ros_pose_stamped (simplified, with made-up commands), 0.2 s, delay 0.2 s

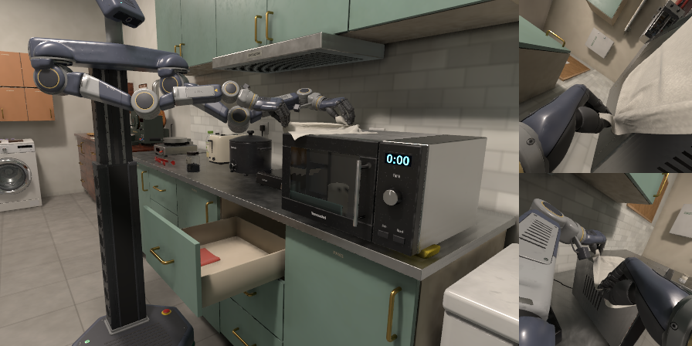R 441 505 1221, 9 60 -80, 76 47 44, 0, tips 13 43 125, 22 50 126, 4 51 127, -13 47 121, -27 49 109. L 594 693 1220, 60 26 -76, -80 15 -58, 0, tips 15 -40 125, 18 -51 126, 4 -49 126, -12 -47 122, -28 -49 109. Camera 1411 -346 1271, -78 59 -19, 60 80 0
right_pose: {position: {x: 0.4412, y: 0.5050, z: 1.2208}, orientation: {x: -0.414, y: -0.853, z: -0.304, w: 0.093}}
right_gripper: {position: 0.0000}
right_thumb: {thumb_x: 0.0127, thumb_y: 0.0426, thumb_z: 0.1247}
right_index: {index_x: 0.0218, index_y: 0.0504, index_z: 0.1257}
right_middle: {middle_x: 0.0040, middle_y: 0.0507, middle_z: 0.1268}
right_ring: {ring_x: -0.0125, ring_y: 0.0469, ring_z: 0.1212}
right_little: {little_x: -0.0272, little_y: 0.0486, little_z: 0.1092}
left_pose: {position: {x: 0.5943, y: 0.6928, z: 1.2200}, orientation: {x: -0.643, y: 0.683, z: -0.118, w: 0.327}}
left_gripper: {position: 0.0000}
left_thumb: {thumb_x: 0.0150, thumb_y: -0.0404, thumb_z: 0.1252}
left_index: {index_x: 0.0182, index_y: -0.0512, index_z: 0.1257}
left_middle: {middle_x: 0.0038, middle_y: -0.0489, middle_z: 0.1258}
left_ring: {ring_x: -0.0125, ring_y: -0.0469, ring_z: 0.1218}
left_little: {little_x: -0.0280, little_y: -0.0487, little_z: 0.1093}

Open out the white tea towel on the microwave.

right_pose: {position: {x: 0.4383, y: 0.5074, z: 1.2173}, orientation: {x: -0.409, y: -0.854, z: -0.308, w: 0.095}}
right_thumb: {thumb_x: 0.0176, thumb_y: 0.0648, thumb_z: 0.1152}
right_index: {index_x: 0.0196, index_y: 0.0387, index_z: 0.1209}
right_middle: {middle_x: 0.0046, middle_y: 0.0423, middle_z: 0.1226}
right_ring: {ring_x: -0.0125, ring_y: 0.0476, ring_z: 0.1220}
right_little: {little_x: -0.0271, little_y: 0.0486, little_z: 0.1092}
left_pose: {position: {x: 0.5917, y: 0.6952, z: 1.2170}, orientation: {x: -0.643, y: 0.683, z: -0.119, w: 0.326}}
left_thumb: {thumb_x: 0.0174, thumb_y: -0.0637, thumb_z: 0.1152}
left_index: {index_x: 0.0194, index_y: -0.0368, index_z: 0.1200}
left_middle: {middle_x: 0.0049, middle_y: -0.0431, middle_z: 0.1226}
left_ring: {ring_x: -0.0124, ring_y: -0.0477, ring_z: 0.1217}
left_little: {little_x: -0.0279, little_y: -0.0494, little_z: 0.1093}
